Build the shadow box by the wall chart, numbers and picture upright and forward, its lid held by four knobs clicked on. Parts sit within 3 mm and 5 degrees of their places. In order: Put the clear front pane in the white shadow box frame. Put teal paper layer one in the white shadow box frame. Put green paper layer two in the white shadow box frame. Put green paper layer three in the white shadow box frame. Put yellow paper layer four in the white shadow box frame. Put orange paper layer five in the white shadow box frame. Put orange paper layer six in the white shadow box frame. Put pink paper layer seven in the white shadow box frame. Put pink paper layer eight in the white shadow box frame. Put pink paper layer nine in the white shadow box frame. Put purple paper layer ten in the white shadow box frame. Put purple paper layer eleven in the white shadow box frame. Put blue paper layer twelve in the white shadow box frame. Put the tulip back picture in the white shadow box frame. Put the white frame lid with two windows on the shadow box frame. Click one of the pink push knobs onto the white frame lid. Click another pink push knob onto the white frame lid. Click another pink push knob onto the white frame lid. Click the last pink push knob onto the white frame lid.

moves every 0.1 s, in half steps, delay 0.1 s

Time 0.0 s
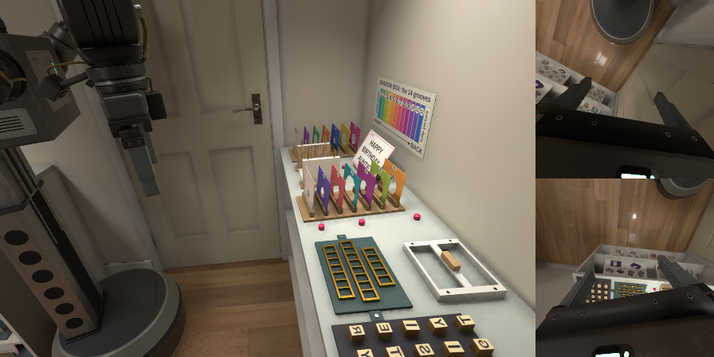C528 R444546343500600500465500594110e384460340 L357560510500600500465500594110e354444552

hold
B502500496
B506500487
B512500473
R501502497 B517499459
B522499447
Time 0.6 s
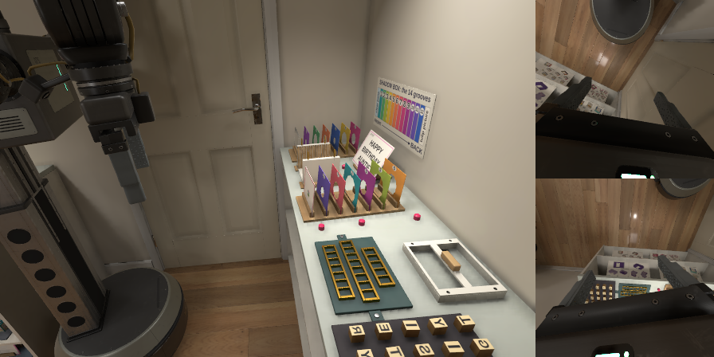C528 R441545336500600500470500595110e381460338 L362560508500600500470500595110e360444550

B527498438
L501500497 B531498431
R499500498 B532498426
B533498424
B534498422
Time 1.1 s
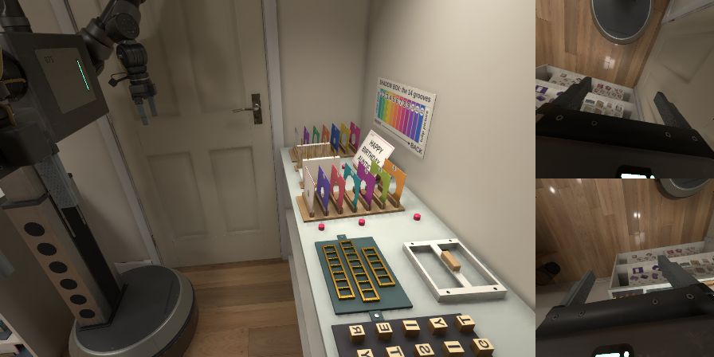C528 R421545308500600500494500600110e364460325 L387560493500600500494500600110e393444536

B533498426
B530498430
B527498438
R498498501 B522499449
B517499461
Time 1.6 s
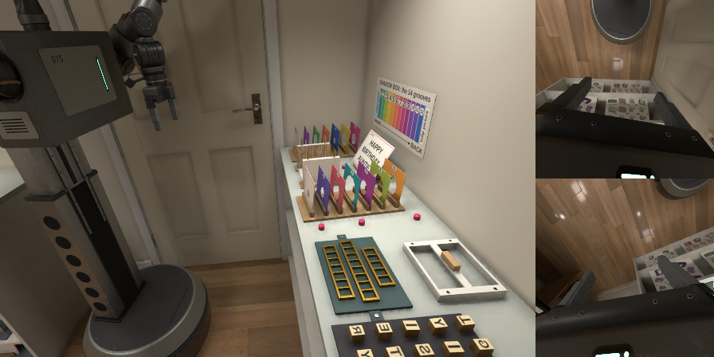C528 R393546284500600500519500598110e342460315 L408560472500600500519500598110e425444511

R500496504 B512499472
B506499486
R502498503 B505500498
B511500505
L502500503 B521500510
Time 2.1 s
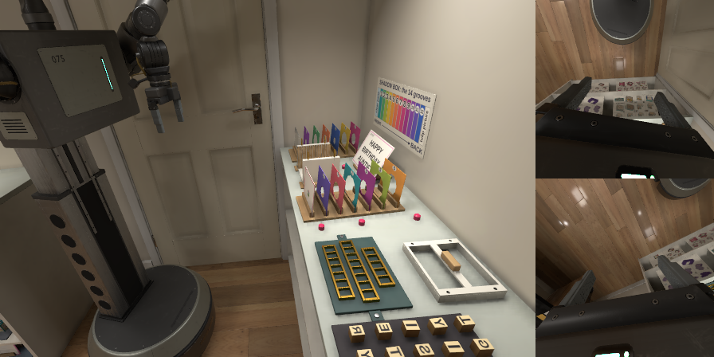C528 R386545279500600500526500597110e335460313 L412560466500600500526500597110e435444501

B532500514
B541500519
B550501523
R507502500 Le491490496 B557501526
B562501527
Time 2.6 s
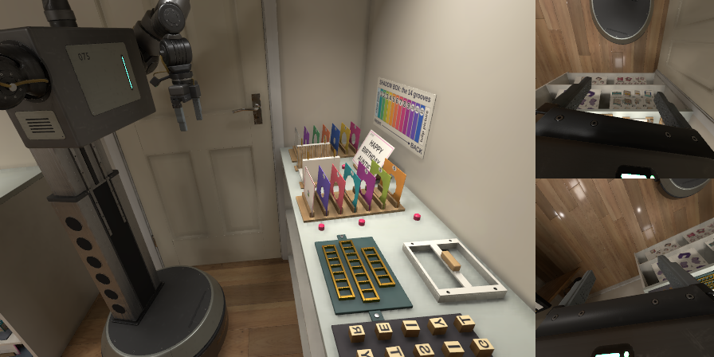C528 R418546278500600500520500598110e360460309 L432560466500600500520500598110e450444503

L499500503 B566502528
L501500502 B569502530
B570502529
B569502528
B568502528
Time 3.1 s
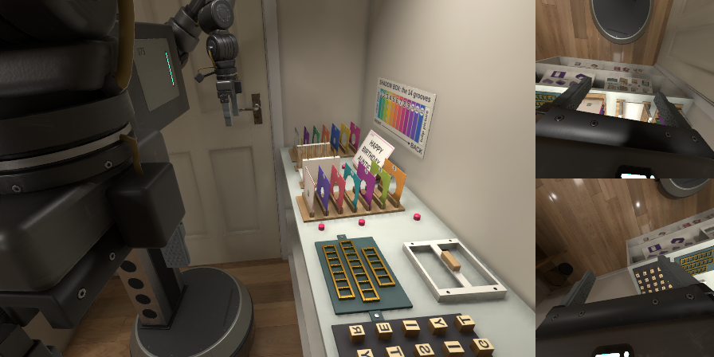C528 R472546280500600500510500600110e411460305 L466560469500600500509500600110e478442507

B564501526
B557501523
B552501522
B543501519
R494496502 Le509510506 B534501514
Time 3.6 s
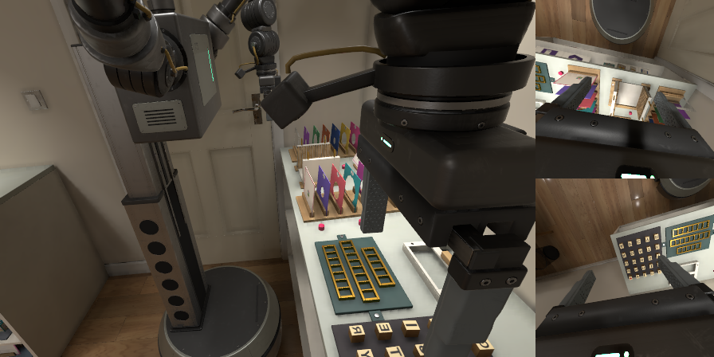C528 R518546287500600500501500600110e457460307 L496560475500600500500500600110e505442513

B523500509
L493498500 B514500504
R492498498
hold
hold
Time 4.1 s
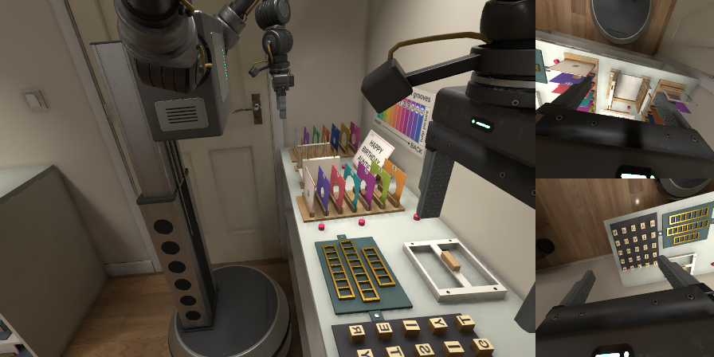C528 R531546290500600500498500600110e473460308 L504560477500600500498500600110e515444517

hold
hold
hold
hold
hold
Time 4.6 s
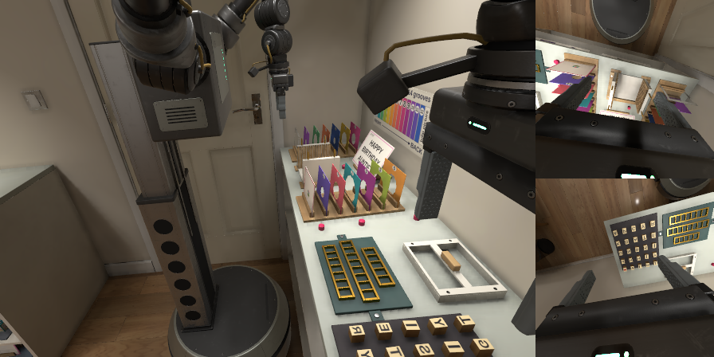C528 R531546290500600500498500600110e472460308 L504560477500600500498500600110e515444517

hold
L500500500500498500500
L502500503500496500500
L505502504500490500500
L506502506502482499500
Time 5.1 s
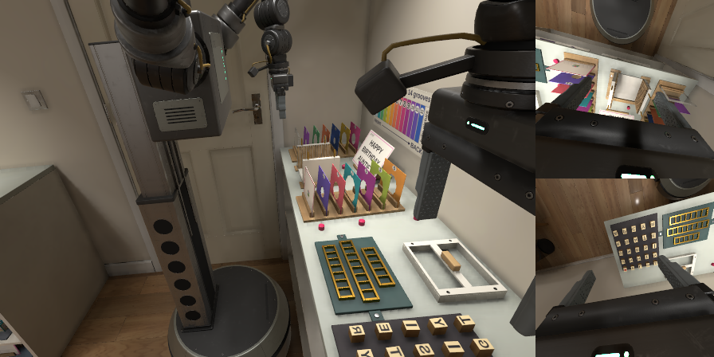C528 R530546290500600500498500600110e472460308 L504560477500600500496500600110e515444517

L506502506502476499500
L507504507501472497500
L511504510501466497500e507510512
L513506513502460499500
L515506516502454499500
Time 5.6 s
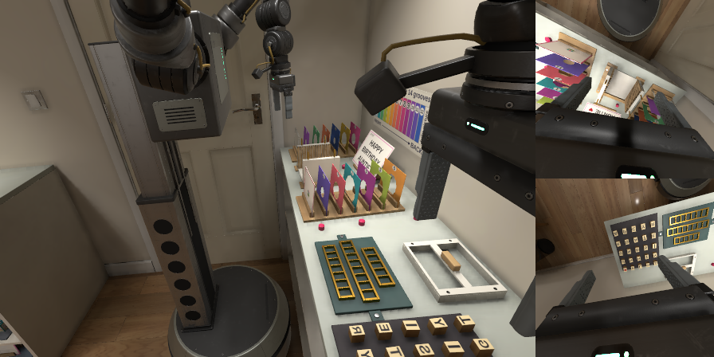C528 R530546289500600500498500600110e472460308 L506561479501600501471499596110e516445518

L516506518501448497500
L516506518502442496500e509510514
L516508521502438496500e510514512
L517510523501434494500e511514514
L520510525503430493500e510514515
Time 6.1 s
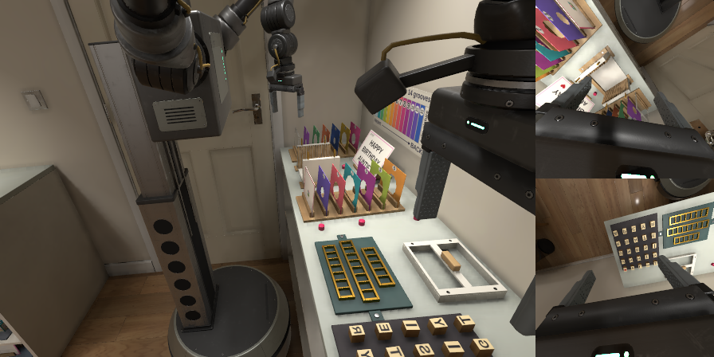C528 R530545290500600500498500600110e472460308 L510563484502600504427499569110e518447522

L520510528503426493500e510514515
L518510529503424493500e508514516
L519512530502420492500e508514516
L519512533502416492500e507516519
L518512536503414489500e509516518
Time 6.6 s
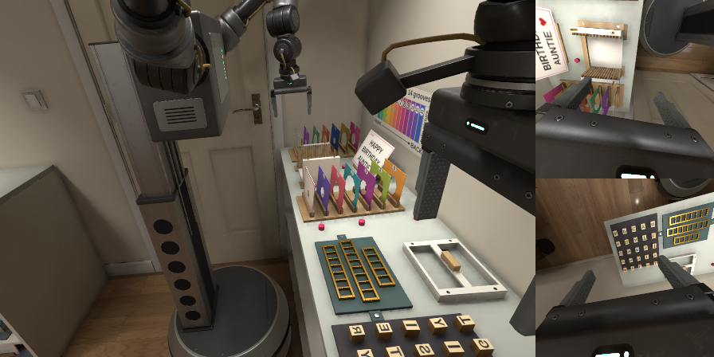C528 R530545290500600500498500600110e472460308 L515566491504600508400504506110e520451526

L517514534503414489500e511518517
L516514537504412488500e511520517
L516514540504412488500
L514514541503410486500
L514514541504410483500e509520518
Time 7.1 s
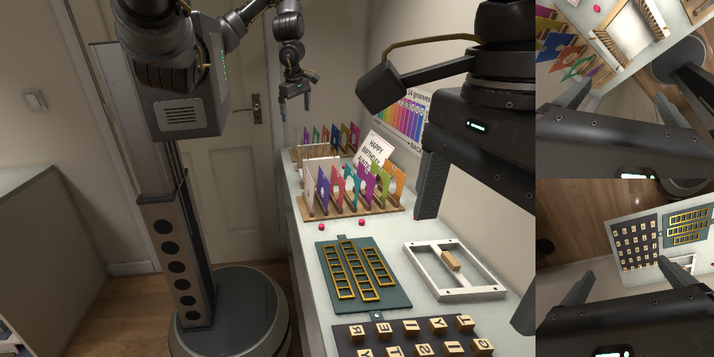C528 R530546290500600500498500600110e472460308 L520569500505599515426514434110e523456531

L512514542504412483500
L509514541504412483500
L508514542505414482500e506518517
L506512543507416481500e508520516
L505512542505418482500e506520517
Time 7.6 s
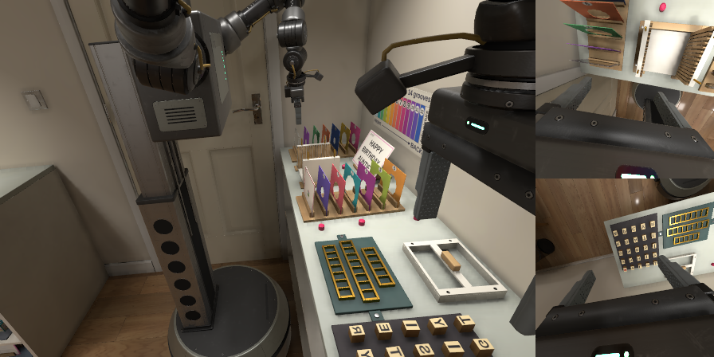C528 R530546290500600500498500600110e472460308 L523573511505597523498523403110e525461537

L504512540504420481500e505518518
L504512540506424480500e505518516
L503512538506428480500e504518514
L500510538507432481500e504516514
L499510536507436481500
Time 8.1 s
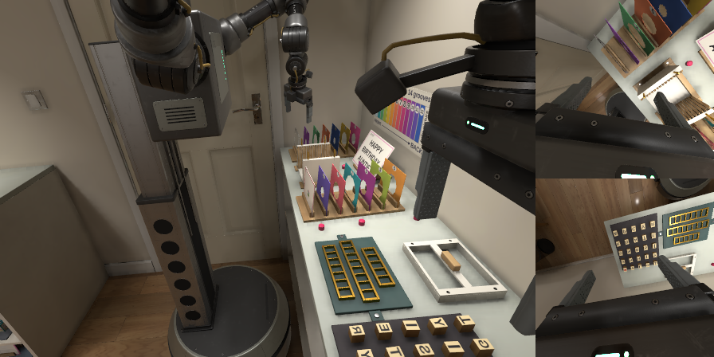C528 R530545290500600500498500600110e472460308 L524576522503595530564521426110e526465542

L500508533507440481500
L498508530505444482500
L498508527507450484500
L498508527507454484500
L499506524505460485500e501514513
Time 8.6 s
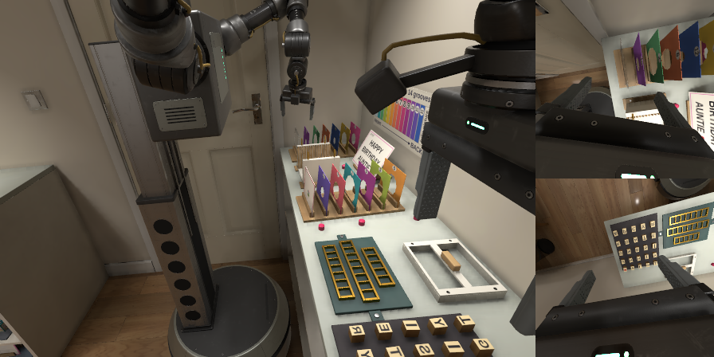C528 R530545290500600500498500600110e472460308 L524579530501593537594511469110e527469545

L497504521504464488500e500514514
L496504517504470491500
L498502515504476491500
L497502511503482493500
L498502508502488496500
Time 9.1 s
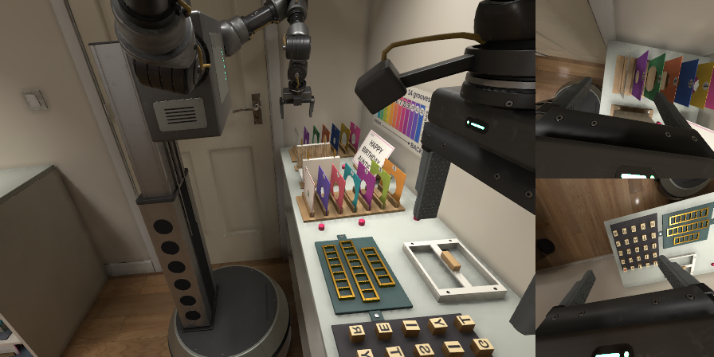C528 R530545290500600500498500600110e472460308 L523580535500592540600502497110e527471547

L500502504502492496500
L501500502
L500500500500500500500
hold
hold
hold
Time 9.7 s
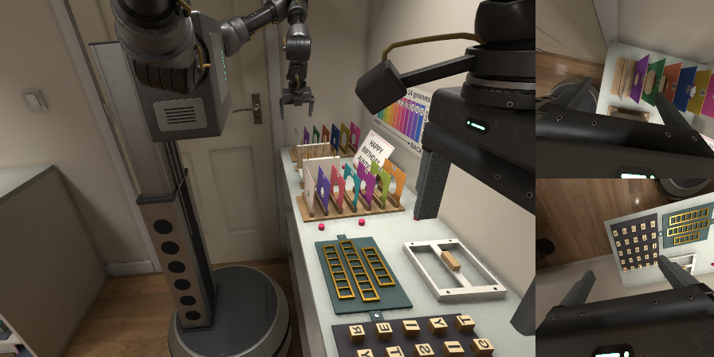C528 R530545290500600500498500600110e472460308 L523580535499591541600500502110e527472547

R498500501500498500500
R496502505501490497500
R494506509503478493500
R489512516505464490500
R489516524506452487500
R491518534505440482500
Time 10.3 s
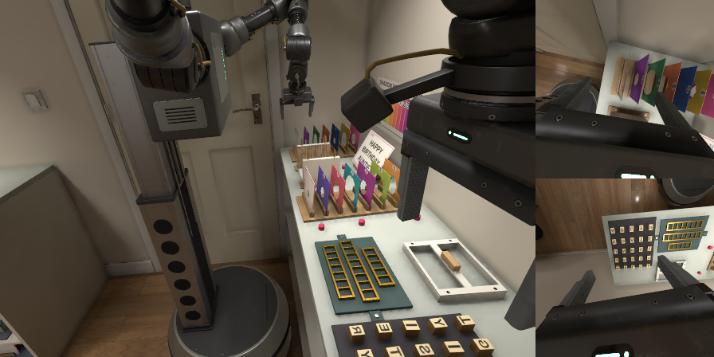C528 R529547292505600503479498598110e468462306 L523580535499591541600500502110e527472547

R497520547505432478500e446538470
R502522563505424473500e448548469
R509520575502420470500e453556470
R514516586500416467500e457560473
R520510596499414461500e466562476
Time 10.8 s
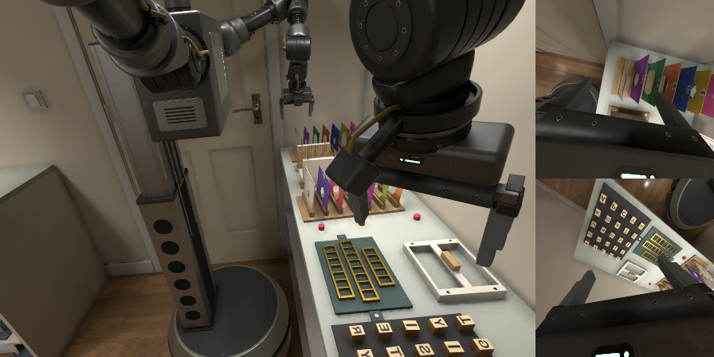C528 R529553307522596515423508564110e454472299 L523580535499591541600500502110e527472547

R523502601495416458500e476562480
R523494601492422458500e485560484
R520490596492430460500e494556487
R517486584494440464500e499546491
R514486571494452468500e504536495
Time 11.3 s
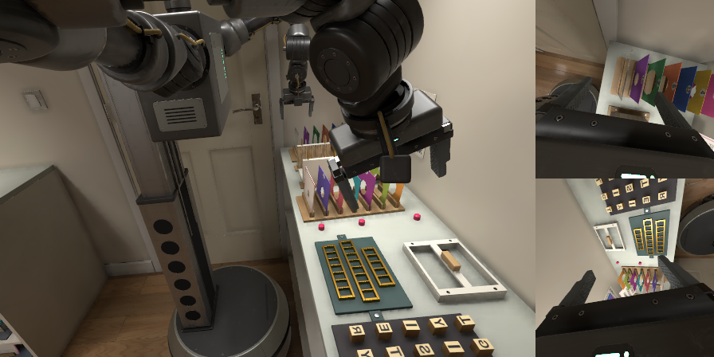C528 R535552333539587531409542499110e448487294 L523580535499591541600500502110e527472547

R510486553495466477500e505522497
R504492533496478486500e503514498
R502496515e501508497
R500498504e502506499
hold
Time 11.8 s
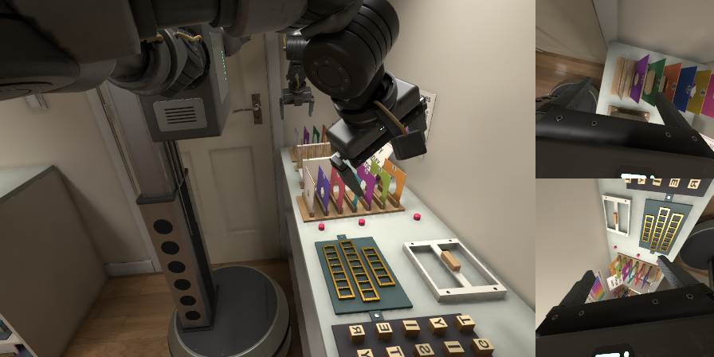C528 R537550342544582538419554477110e449493292 L523580535499591541600500502110e527472547

R499500498500500500500
R500500500
R499502503
R503506508501494497500
R507514515501486494500e508520497
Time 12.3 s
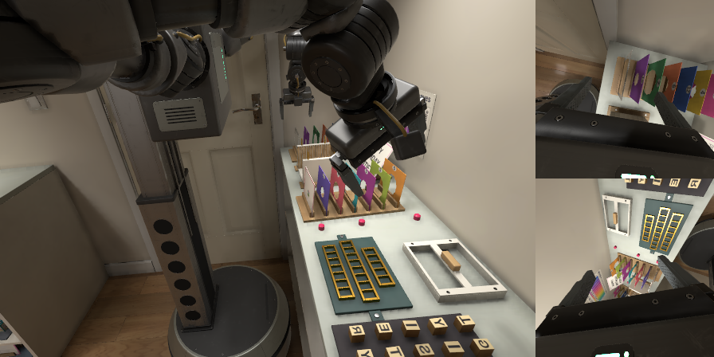C528 R537550343544582538419554477110e449494292 L523580535499591541600500502110e527472547

R510522524502480492500e518536498
R514530534501472490500e526548496
R520538547500464486500e537556498
R525542562500454481500e546566502
R528542579498448475500e561568507
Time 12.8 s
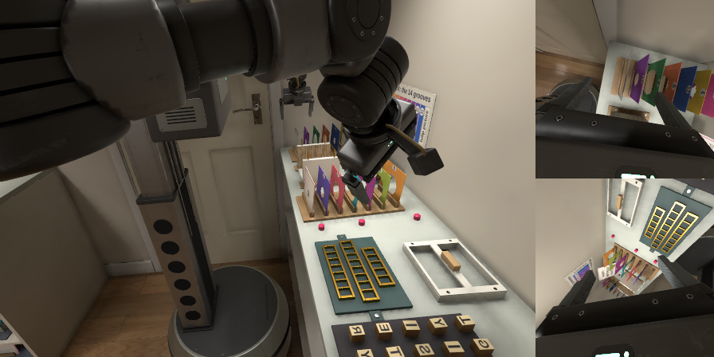C528 R541558351541577549433562459110e455503292 L523580535499591541600500502110e527472547

R531542594498440471500e575564514
R529542610496434467500e585558522
R527536618493428462500e595548530
R523532627489424457500e607540542
R519530632487420454500e616528552 L498500501
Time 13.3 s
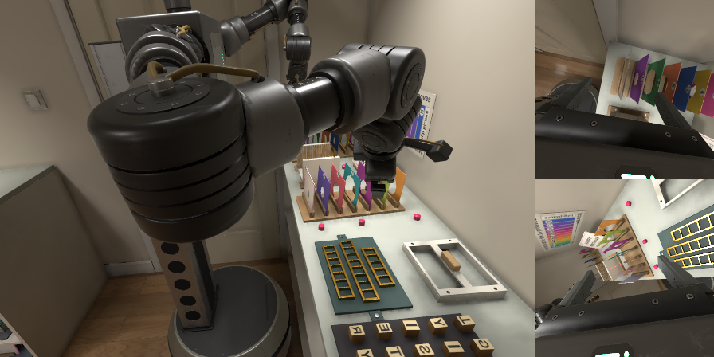C528 R548568378527569567487571431110e475519296 L523580535499591541600500502110e527472547

R514526628486418452500e616510560
R509522620484418451500e612492564
R504518608482418450500e609478571
R500518594480420449500e598466573
R499518577479426452500e585456572
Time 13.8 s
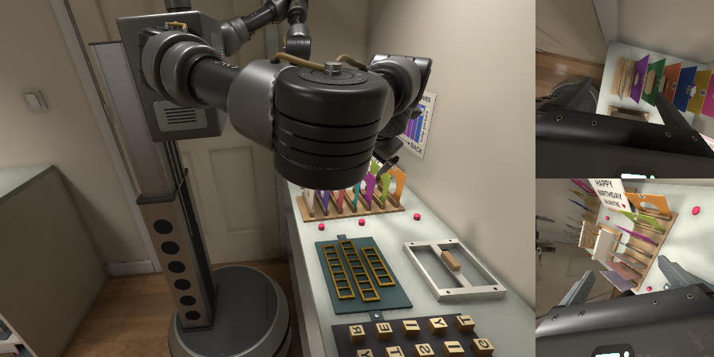C528 R552575410506572569566549443110e505521312 L523580535499591541600500502110e527472547

R499516562479430456500e575446571
R502514544480436461500e565444565
R505512530480444465500e551446558
R506510520482452471500e539454554
R506508513483462477500e530462545
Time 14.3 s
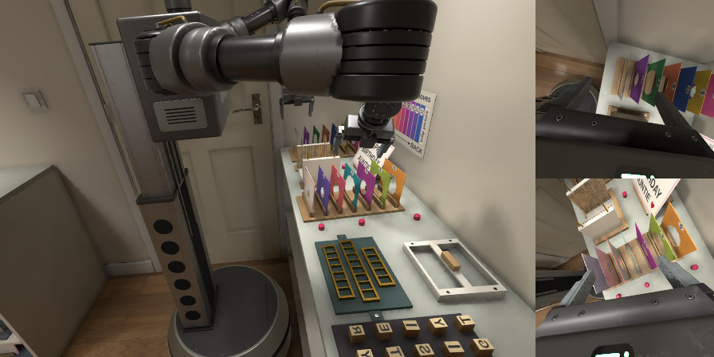C528 R552579423498584555599511487110e523508330 L523580535499591541600500502110e527472547

R504504507488472484500e520470532
R502502503494482490500e511476521
hold
hold
hold
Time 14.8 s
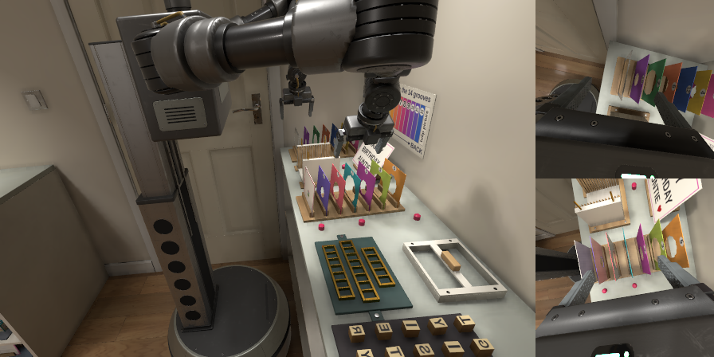C528 R553580424497588548600500506110e528501337 L523580535499591541600500502110e527472547

hold
R500516500500500500460 L500514500500500500460
R500530500499500498460 L498530501500500500460
R500542500500500500460 L500542500500500500460
R502544499500500500460 L500544500500500500460
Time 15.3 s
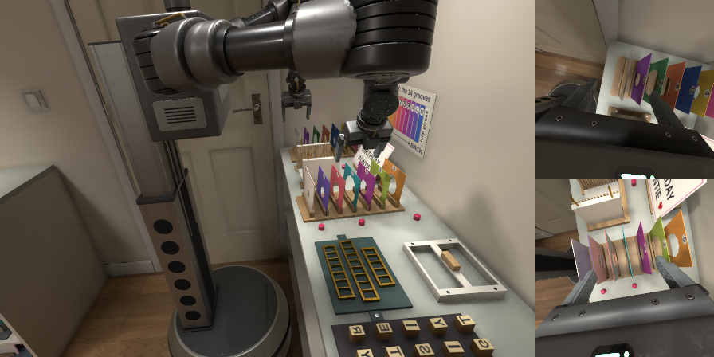C528 R553584424498588548600500505096e529503338 L523584535499591541600500502084e528475547

R500544500500500500460 L500542500500500500460
R500536500499500498460 L498534501500500500467
R498520501500500500472 L498520501
R498506501
hold
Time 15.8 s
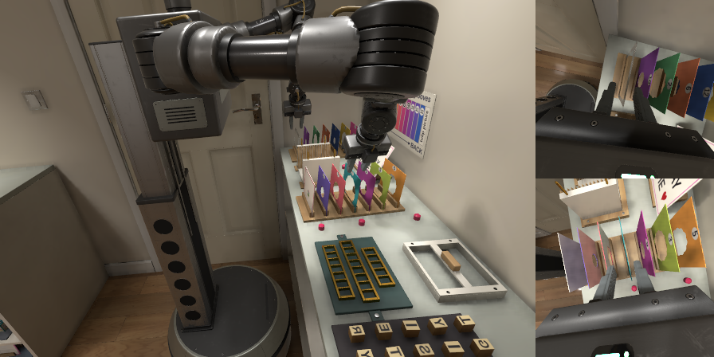C528 R554592424497588548600500506032e529509339 L523592536499591541600500502031e532484546

hold
hold
L500508500
L499514498
L497522499
L497526499
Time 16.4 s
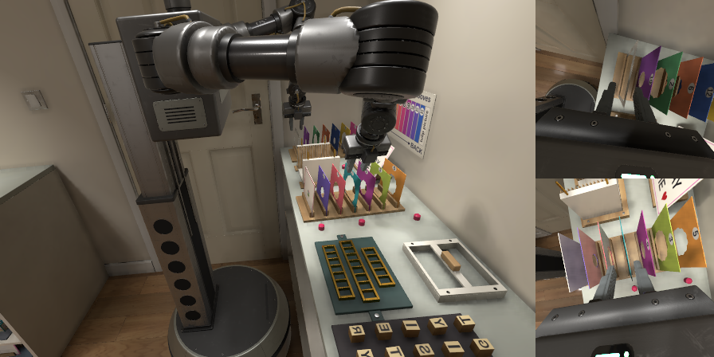C528 R553592424497588548600500505032e529509339 L523594535499591541600500502031e532485546

L499524498
L499518498
L499510498
hold
L500500500
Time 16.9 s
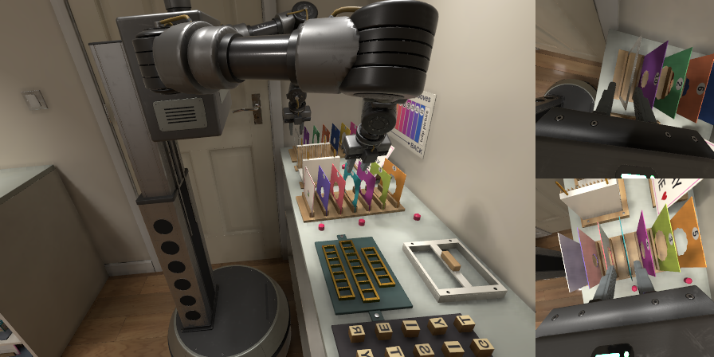C528 R553592424497588548600500505032e529509339 L522599535499591541600500502031e533490545

L500498500500500500468
hold
L500500500
hold
hold
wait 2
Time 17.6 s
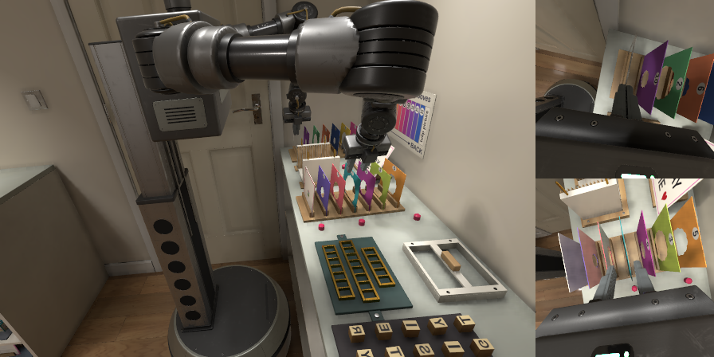C528 R553592424497588548600500505032e529509339 L522599535499591541600500502000e534490545

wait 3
L500484500
L500464500
L498442501
L498424501e475424506
L498408501
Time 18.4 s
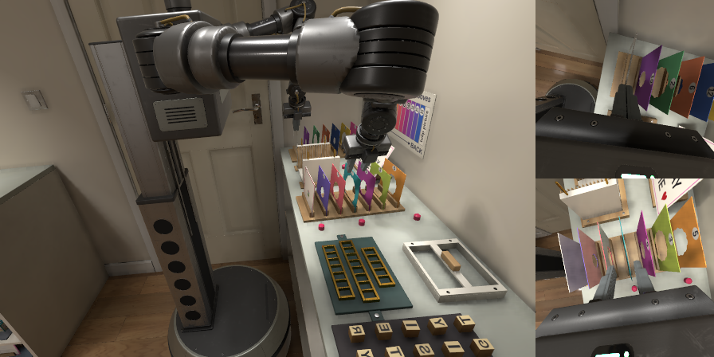C528 R553592424497588548600500505032e529509339 L522592535499591541600500502000e532484546

L499396498
L500394488
L501400476
L501428445498500501500e474432459
L502454413496500500500
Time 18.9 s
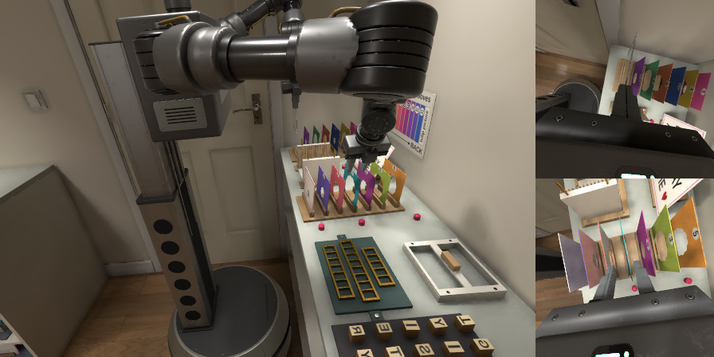C528 R553592424497588548600500505032e529509339 L522567533499591541600500502000e521461548

L502480395496500500500
L502494390496498500500
L502502390494498502500
L501502393493500500500e512498414
L500502391493500500500
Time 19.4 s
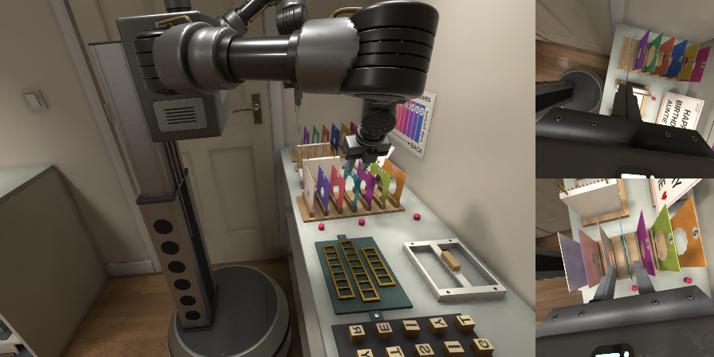C528 R553592424497588548600500505032e529509339 L523561507499593537600500502000e523455528

L499504394494500499500
L499522413494500499500
L501542442
L500548474
L501542494
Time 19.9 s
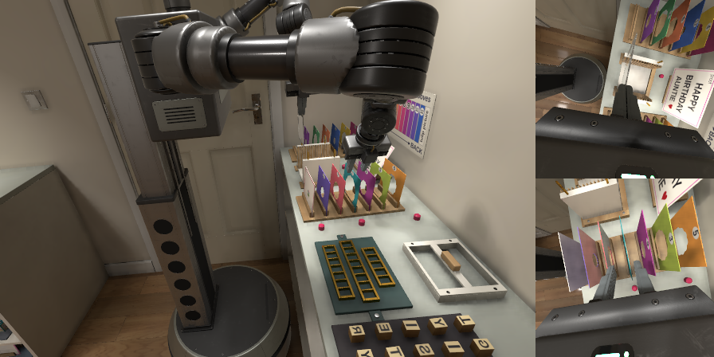C528 R553592424497588548600500505032e529509339 L522565484500594533600500502000e526459508

L501524502
hold
hold
hold
hold
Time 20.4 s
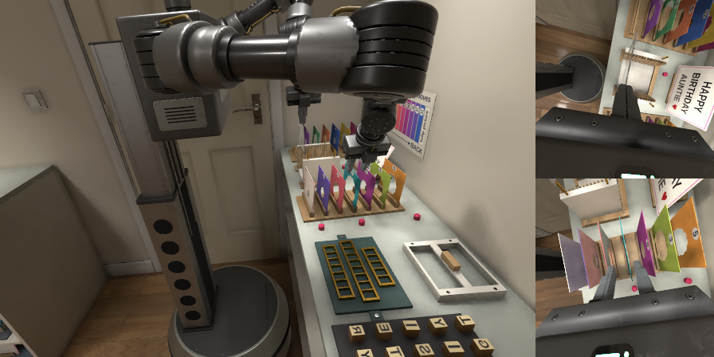C528 R553592424497588548600500505032e529509339 L523571483500594533600500502000e528464506

hold
hold
L498500501
R500504500 L500506500
R500510500 L502516503498500501500
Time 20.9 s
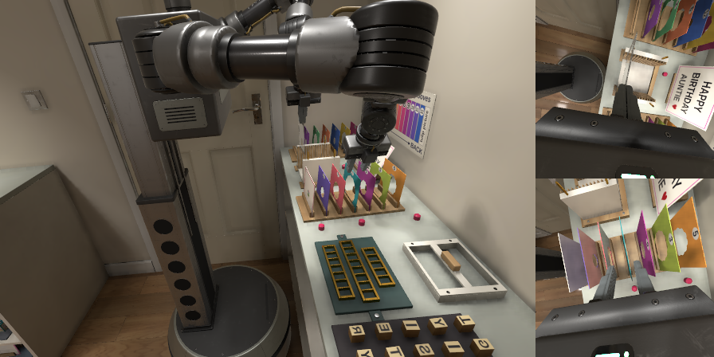C528 R553592424497588548600500505032e529509339 L523571483500595533600499502000e528464506

R500518500 L503518505
R500524500 L502514511e502506503
R498524501 L501514509
R497520499 L498516504
R498514501 L498524497504500500500
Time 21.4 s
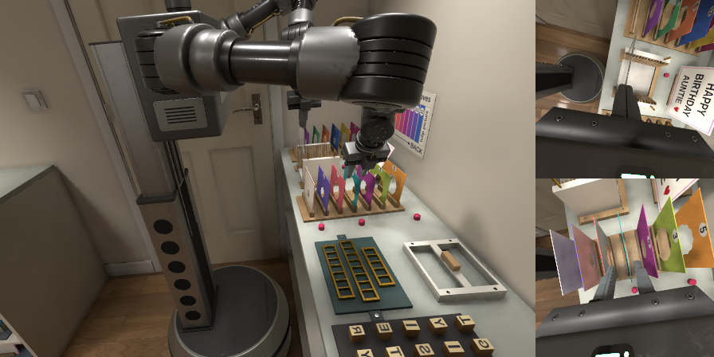C528 R553597424497588548600500506032e529512339 L523575484499595532600500502000e530466507

L499532491510500501500
R500502500500500500468 L500540486513500501500
L501546487514500500500
L499556491511500498500
L498562497e516570476
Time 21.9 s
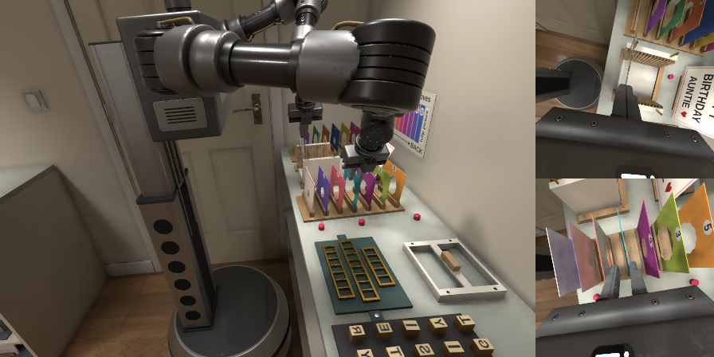C528 R553599424497588548600500506011e529513340 L523585482499591540600500502000e532475497

L499564498e521572499
L501556502
L501542502500500500500
L499522498
L499508498500500500515
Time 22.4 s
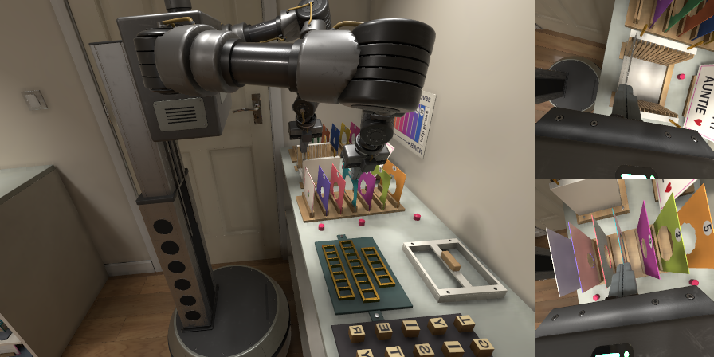C528 R553599424497588548600500506000e529513339 L523599482499591541600500502000e535491493

hold
hold
hold
hold
hold
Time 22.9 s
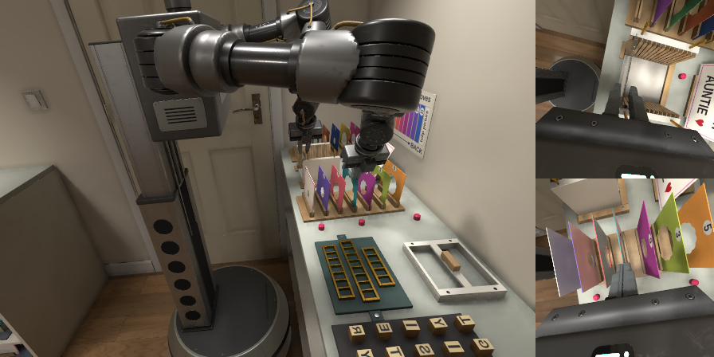C528 R553599424497588548600500506000e529513339 L523599482499591541600500502015e535492493

hold
hold
R500482500 L500482500500500500517
R500464500 L502464506
R500440500 L510456531
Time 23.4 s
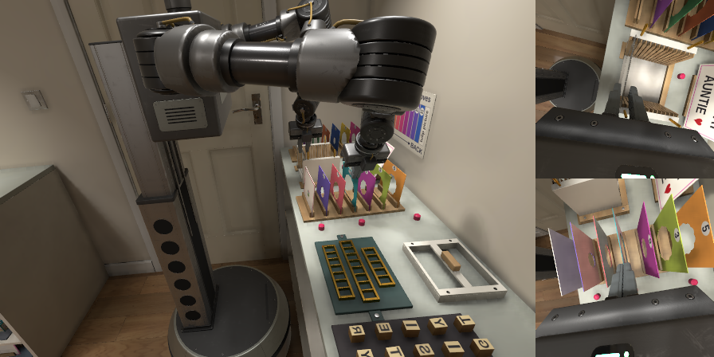C528 R553596424497588548600500505000e529513339 L523597481499591541600500502020e535491493

R498424501 L521460560
R500404504 L533476586
R500396504 L539494599
R496392512e494426502 L542502604e501488592
R487402525 L541502602e497490589
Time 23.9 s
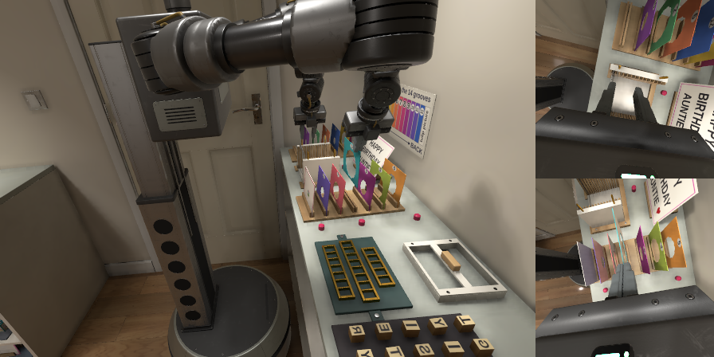C528 R553574424498588548600500505000e528500337 L530591500499591541600500502032e536483510

R473428550497500499500 L541500602e493490590
R461456577496500500500 L539500603e489496592
R455480594496502500500 L539502603e486512598
R454494600496502500500 L539502599e484518598
R451500599496502500500 L530502578e484510569
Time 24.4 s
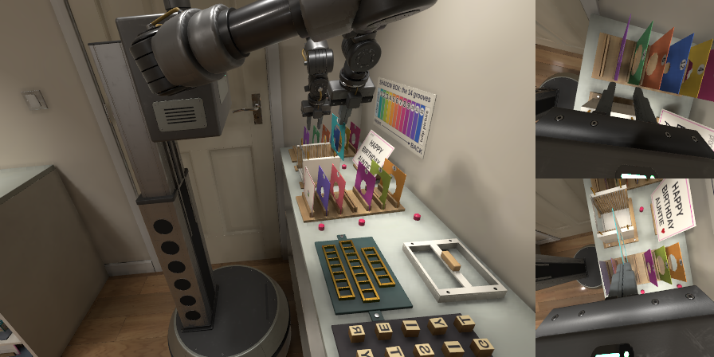C528 R545560441498589545600500504000e532488348 L541591526499591541600500502032e534482535

R450500597 L519500549
R452500592497502499500 L508498521
R450500593497502499500 L503498505
R451500595496502500500
R453504594496502500500
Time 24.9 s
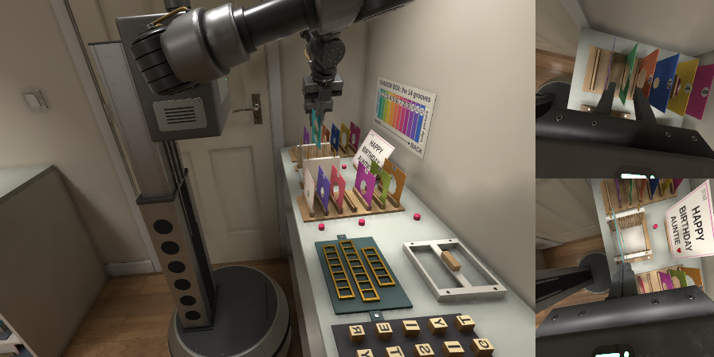C528 R532561467499591542600500503000e539485375 L545591536499591541600500502032e532483546

R463522576497500499500
R474540552
R488546522
R496540505
R501524497
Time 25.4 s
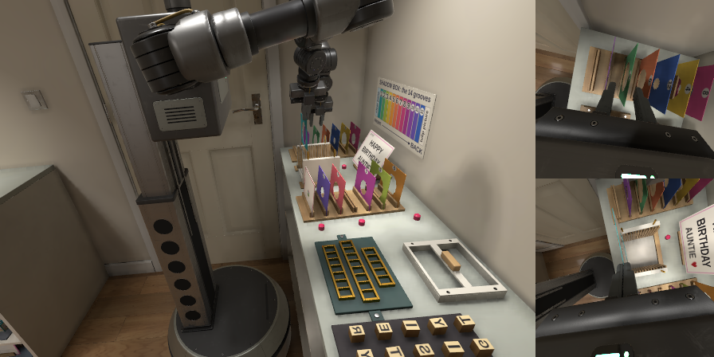C528 R525568481499592540600500502000e540489395 L545591536499591541600500502032e532483545

hold
R498500501
hold
hold
hold
